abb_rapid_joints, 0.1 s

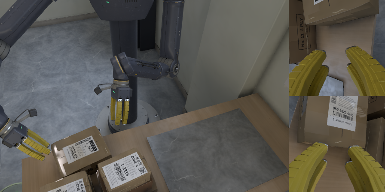R joints 49 46 -50 74 -105 79 -134, 679 -309 122, 20 63 -75, 79 35 50, 31. L joints 23 0 -43 113 134 122 110, 555 -34 121, 59 -11 -80, -78 -35 -53, 31. Camera 1136 16 957, -65 6 -76, 7 100 2
T_ROB_R: MoveAbsJ [48.5,45.9,-50.3,74.0,-105.1,78.6,-134.0], vmax, fine, tool0;
T_ROB_R: g_MoveTo 31.2;
T_ROB_L: MoveAbsJ [22.8,0.4,-43.4,112.8,133.5,121.7,109.9], vmax, fine, tool0;
T_ROB_L: g_MoveTo 31.3;

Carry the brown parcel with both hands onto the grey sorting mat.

T_ROB_R: MoveAbsJ [49.6,44.0,-50.9,67.0,-104.1,79.4,-139.8], vmax, fine, tool0;
T_ROB_R: g_MoveTo 30.2;
T_ROB_L: MoveAbsJ [22.9,-2.3,-43.1,107.0,134.8,115.9,113.0], vmax, fine, tool0;
T_ROB_L: g_MoveTo 30.3;
